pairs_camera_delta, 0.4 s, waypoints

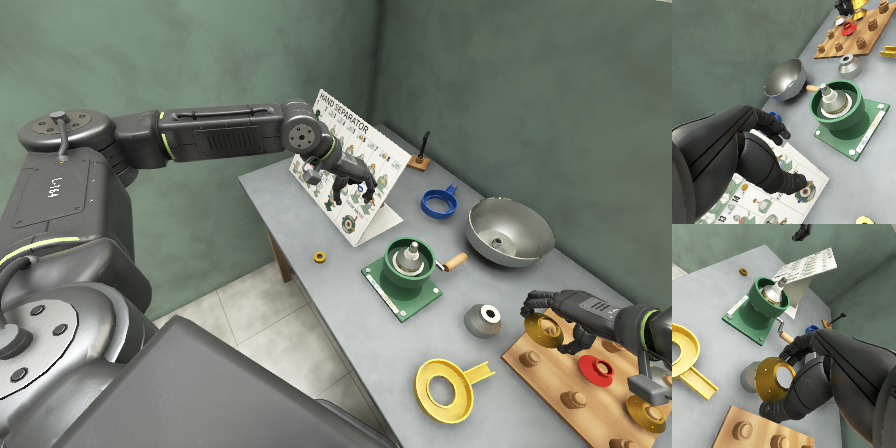R 356 178 458, 1 64 77, -42 -70 58, 55, tips 13 6 104, 20 73 105, 5 73 105, -9 34 50, -18 34 45. L 36 -54 583, 0 64 77, -98 17 -13, 46, tips 12 -10 105, 20 -68 105, 5 -69 105, -8 -34 55, -18 -33 50. Base. Head 28 50. Camera 1416, 0 -64 -77

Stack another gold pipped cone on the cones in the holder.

R: position x=-112 y=-102 z=+47 rotation rx=+0.4 ry=+11.1 rz=+14.2 grip=-15 thumb thumb_x=+1 thumb_y=+7 thumb_z=+0 index index_x=-1 index_y=-5 index_z=+0 middle middle_x=+0 middle_y=-3 middle_z=+0 ring ring_x=+0 ring_y=+0 ring_z=+0 little little_x=+0 little_y=+0 little_z=+0 | L: position x=+0 y=+0 z=+0 thumb thumb_x=+0 thumb_y=+0 thumb_z=+0 index index_x=+0 index_y=+0 index_z=+0 little little_x=+0 little_y=+0 little_z=+0 | base forward=+0 left=+0 turn_left=+0.0
